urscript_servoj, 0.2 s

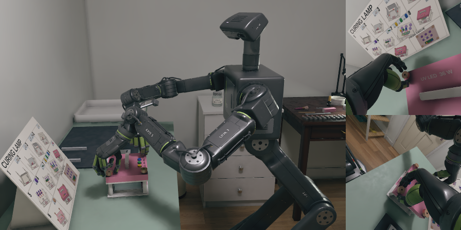R joints 77 21 -78 83 105 -70 -51, 455 27 106, 0 0 -100, -30 95 0, 30, tips 15 24 124, 24 69 125, 7 69 126, -10 40 66, -21 39 60. L joints 59 37 -54 101 33 -93 63, 564 202 106, 0 0 -100, -95 -30 0, 31, tips 15 -24 124, 24 -70 125, 6 -70 125, -10 -40 66, -21 -39 60. Torso joints 385. Base. Camera 358 1273 661, -2 -95 -31, -100 3 -2
servoj([1.3452, 0.3614, -1.3661, 1.4456, 1.8331, -1.2294, -0.8842]) # right
rq_move(176) # right
set_thumb([0.015, 0.024, 0.124]) # right
set_index([0.024, 0.069, 0.125]) # right
set_middle([0.007, 0.069, 0.126]) # right
set_ring([-0.010, 0.040, 0.066]) # right
set_little([-0.021, 0.039, 0.060]) # right
servoj([1.0242, 0.6400, -0.9495, 1.7602, 0.5700, -1.6279, 1.1075]) # left
rq_move(174) # left
set_thumb([0.015, -0.024, 0.124]) # left
set_index([0.024, -0.070, 0.125]) # left
set_middle([0.006, -0.070, 0.125]) # left
set_ring([-0.010, -0.040, 0.066]) # left
set_little([-0.021, -0.039, 0.060]) # left
set_torso([0.385])
set_base([0.000, 0.000, 0.0000])

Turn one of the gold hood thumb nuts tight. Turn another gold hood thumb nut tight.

servoj([1.3580, 0.2148, -1.3454, 1.2033, 1.9404, -1.5121, -1.3502]) # right
rq_move(197) # right
set_thumb([0.015, 0.027, 0.124]) # right
set_index([0.024, 0.064, 0.125]) # right
set_middle([0.007, 0.063, 0.126]) # right
servoj([1.0608, 0.5016, -0.9747, 1.6556, 0.4393, -1.9016, 1.4449]) # left
rq_move(194) # left
set_thumb([0.015, -0.028, 0.124]) # left
set_index([0.024, -0.066, 0.125]) # left
set_middle([0.006, -0.066, 0.125]) # left
set_base([0.000, 0.000, -0.0001])
